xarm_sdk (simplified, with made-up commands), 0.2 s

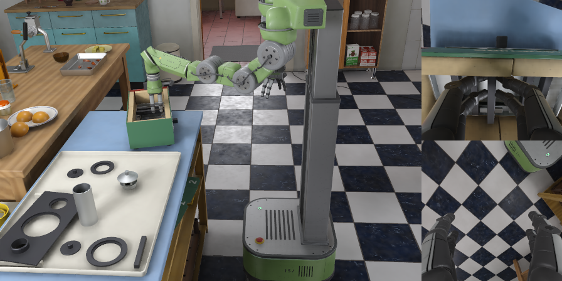R 65 -597 724, 0 0 -100, 69 72 0, 126, tips 18 -74 147, 18 74 147, -18 74 147, -18 -74 147. L 620 -58 877, 0 0 -100, -22 97 0, 10, tips 18 13 145, 18 -13 145, -18 -13 146, -18 13 145. Base. Camera 142 1792 1756, 11 -86 -49, -99 -10 -5
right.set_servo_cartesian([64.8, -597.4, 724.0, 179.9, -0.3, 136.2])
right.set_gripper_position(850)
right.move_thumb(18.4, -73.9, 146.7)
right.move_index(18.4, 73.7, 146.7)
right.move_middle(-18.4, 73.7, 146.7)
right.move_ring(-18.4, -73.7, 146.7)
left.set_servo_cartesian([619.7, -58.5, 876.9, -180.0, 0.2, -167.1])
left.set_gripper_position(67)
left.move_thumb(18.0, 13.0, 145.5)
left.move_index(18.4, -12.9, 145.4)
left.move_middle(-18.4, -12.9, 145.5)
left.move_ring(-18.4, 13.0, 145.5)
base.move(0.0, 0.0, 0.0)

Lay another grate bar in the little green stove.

right.set_servo_cartesian([64.7, -597.3, 723.9, 179.9, -0.2, 136.2])
right.move_index(18.4, 73.6, 146.7)
right.move_middle(-18.4, 73.6, 146.7)
right.move_ring(-18.4, -73.6, 146.7)
left.set_servo_cartesian([619.0, -57.0, 865.1, -179.8, 0.4, -166.8])
left.set_gripper_position(0)
left.move_thumb(18.0, -1.7, 138.8)
left.move_index(18.4, 9.1, 134.9)
left.move_middle(-18.4, 8.2, 134.8)
left.move_ring(-18.4, -8.6, 134.8)
base.move(0.0, 0.1, 0.0)
